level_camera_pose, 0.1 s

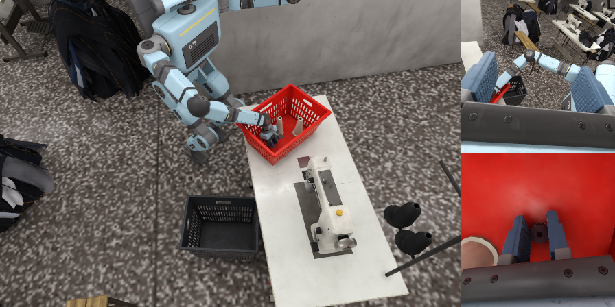R 140 1380 950, 31 91 -27, -65 0 -76, 24. L 99 555 1404, -45 7 -89, -89 -11 44, 94. Camera 2165, -6 84 54, 100 8 0
R535845488531591473435500424024 L525639601455507411411489544094

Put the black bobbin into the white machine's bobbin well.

R535842487531591473435500424021
